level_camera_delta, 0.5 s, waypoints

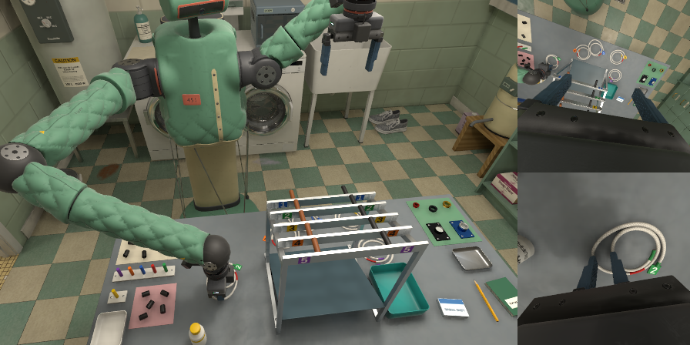R -117 886 446, 1 100 0, -3 0 100, 24. L 219 323 747, 0 100 0, 98 0 20, 110. Camera 1663, 0 67 74, 100 0 0

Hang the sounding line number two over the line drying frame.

R500497480500500500501 L500500500500500500500
